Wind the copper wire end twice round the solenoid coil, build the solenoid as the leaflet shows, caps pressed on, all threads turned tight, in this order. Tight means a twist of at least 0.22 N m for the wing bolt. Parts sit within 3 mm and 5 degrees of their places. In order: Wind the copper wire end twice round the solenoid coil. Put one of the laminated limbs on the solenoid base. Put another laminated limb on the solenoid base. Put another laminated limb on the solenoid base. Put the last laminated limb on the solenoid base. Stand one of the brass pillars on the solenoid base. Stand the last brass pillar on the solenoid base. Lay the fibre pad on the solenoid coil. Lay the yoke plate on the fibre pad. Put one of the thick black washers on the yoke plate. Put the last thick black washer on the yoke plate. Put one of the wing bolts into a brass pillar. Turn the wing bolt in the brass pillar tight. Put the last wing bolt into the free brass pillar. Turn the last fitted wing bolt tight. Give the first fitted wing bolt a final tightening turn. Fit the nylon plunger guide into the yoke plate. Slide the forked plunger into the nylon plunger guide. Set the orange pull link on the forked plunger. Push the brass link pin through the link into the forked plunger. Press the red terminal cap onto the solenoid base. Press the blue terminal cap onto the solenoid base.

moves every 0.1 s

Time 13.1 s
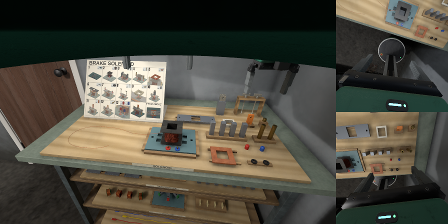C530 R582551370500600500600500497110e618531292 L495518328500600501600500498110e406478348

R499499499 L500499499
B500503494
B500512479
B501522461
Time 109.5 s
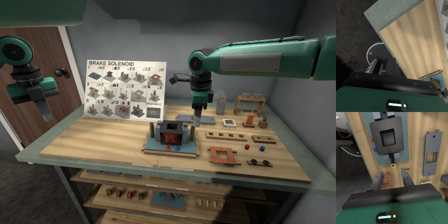C530 R529579369501600501513499599050e594505305 L399569360500600501575499566000e327526301

R533512473
R534519473500500500521
R533523473
R530524475500500500505
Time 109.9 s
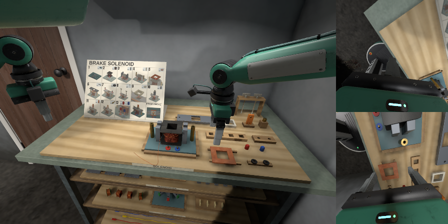C530 R544587358501600501513499599091e602494296 L399569359500600501575499566000e327526301

R521528482
R512530489
R504523495
R500513498
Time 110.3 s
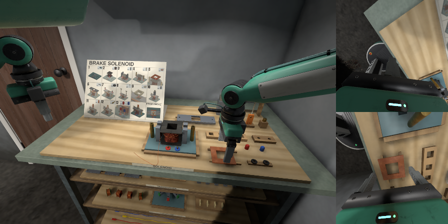C530 R551598353500600501513499599096e602495293 L399569359500600501575499566000e327526301

R499506499
R499501499
hold
hold
hold
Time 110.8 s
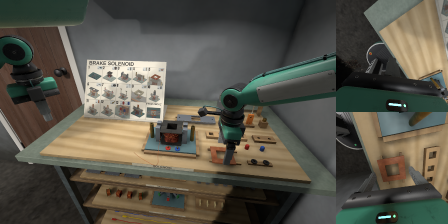C530 R551600353501600501513499599096e601496292 L399569359500600501575499566000e327526301

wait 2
R499504500
R500509501
R500510501
R500508500
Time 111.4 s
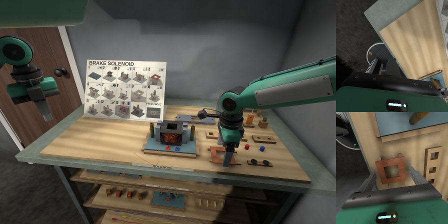C530 R551604353501600501513499599096e600498293 L399569359500600501575499566000e327526301

hold
R499500499
R499499499500500500460
R499499499500500500460
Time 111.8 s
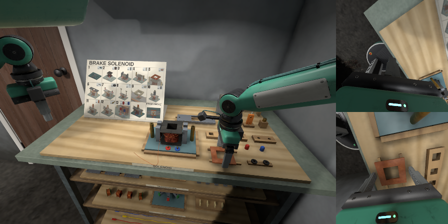C530 R551605353501600501513499599085e600499293 L399569359500600501575499566000e327526301

R500499499500500500460
R500499499500500500490
R499498499500500500490
R499491499500500500490
R499481499
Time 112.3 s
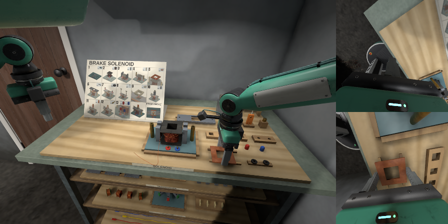C530 R551604353501600500513499599079e600498293 L399569359500600501575499566000e327527301

R495469501
R490460504
R479463509
R468471515
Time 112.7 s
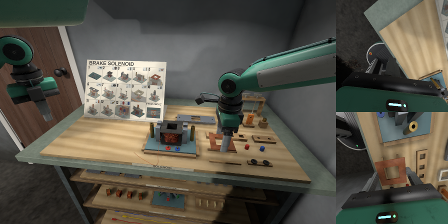C530 R546589356501600501513499599079e603493294 L399569359500600501575499566000e327526301

R461481518
R458489520
R456493520
R456494520
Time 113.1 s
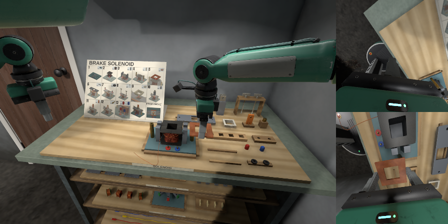C530 R528583364500600500513500599079e594506303 L399569360500600501575499566000e327527301

R456494520
R457495520
R461498518
R468501514
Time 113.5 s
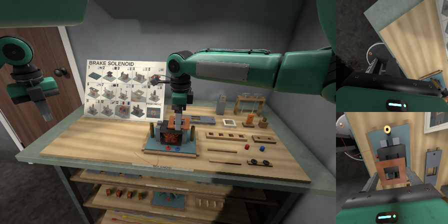C530 R511581372500600500513500599079e580518314 L399569359500600501575499566000e327526301

R483505508
R495508501
R500506498
R501502498
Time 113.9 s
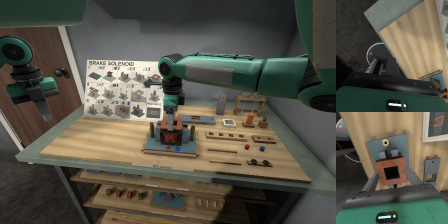C530 R504584375500600500513500599079e576521316 L399569359500600501575499566000e327526301

hold
hold
hold
hold
R501499499
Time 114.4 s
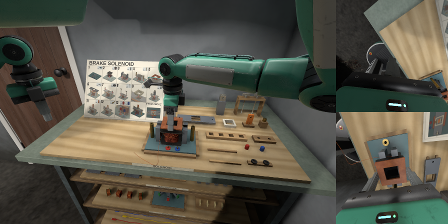C530 R505585375500600500513500599079e576521316 L399569359500600501575499566000e327526301

hold
hold
hold
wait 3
R500503499
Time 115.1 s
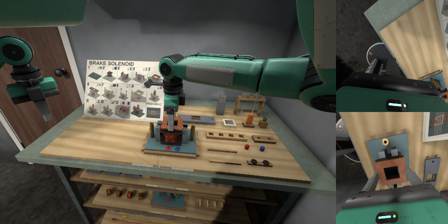C530 R505585375500600500513500599079e576521316 L399569359500600501575499566000e327526301

R499507498
R499507498
R499504499
R499502499
